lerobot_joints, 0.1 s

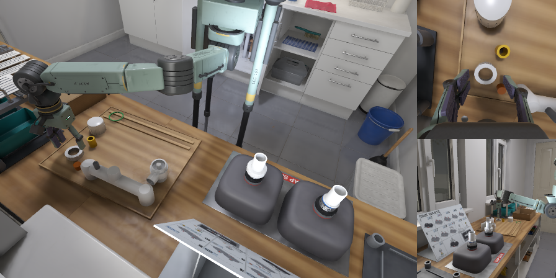R joints 3 104 99 71 73 86 -78, 711 -387 69, 0 1 -100, -9 100 1, 69. Torso joints 610. Base. Camera 1087 167 659, -68 -15 -72, -29 95 7
{"j1.pos": 3.4, "j2.pos": 104.1, "j3.pos": 99.5, "j4.pos": 71.3, "j5.pos": 73.5, "j6.pos": 86.4, "j7.pos": -78.3, "grip.pos": 57, "t1.pos": 610.1, "forward.pos": 0.0, "left.pos": 0.0, "turn_left.pos": 0.0}

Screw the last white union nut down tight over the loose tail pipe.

{"j1.pos": 3.3, "j2.pos": 103.9, "j3.pos": 99.4, "j4.pos": 71.1, "j5.pos": 73.7, "j6.pos": 85.7, "j7.pos": -78.5, "grip.pos": 57, "t1.pos": 610.1, "forward.pos": -0.1, "left.pos": -0.1, "turn_left.pos": 0.0}
